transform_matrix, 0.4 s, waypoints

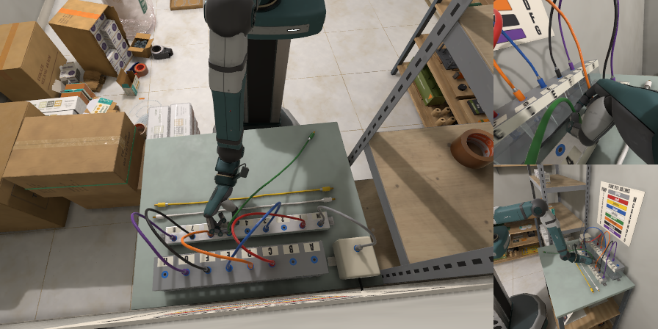R 724 -84 55, 74 44 -51, 51 -86 0, 0, tips 18 37 106, 19 54 108, 7 45 62. Base. Camera 884 -10 827, -44 -3 -90, -1 100 -3
matrix: 0.435 0.514 0.739 0.724 0.264 -0.858 0.440 -0.084 0.861 0.004 -0.509 0.055; gripper: 0.000; thumb: 0.018 0.037 0.106; index: 0.019 0.054 0.108; middle: 0.007 0.045 0.062
base: 0.000 0.000 0.000

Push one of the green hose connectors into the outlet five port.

matrix: 0.444 0.513 0.734 0.720 0.269 -0.858 0.438 -0.085 0.855 0.003 -0.519 0.045; thumb: 0.019 0.050 0.099; index: 0.021 0.041 0.100
